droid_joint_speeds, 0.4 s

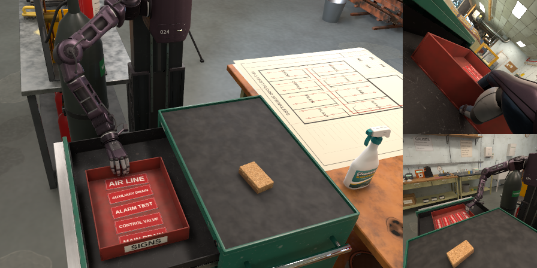R joints 61 58 -117 85 -50 -29 142, 517 -289 872, 37 7 -93, 91 19 37, 1, tips 14 29 104, 18 44 104, 5 41 104, -11 39 102, -23 40 91. Torso joints 800. Camera 1517 -443 1876, -71 31 -63, 34 94 8

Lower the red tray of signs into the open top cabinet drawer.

[0.03, 0.02, 0.00, 0.03, 0.03, 0.01, -0.04, 0.50, -0.001, -0.054, 0.003, 0.001, 0.056, 0.004, -0.001, 0.057, 0.004, 0.000, 0.058, 0.003, -0.002, 0.062, 0.002, 0.000]
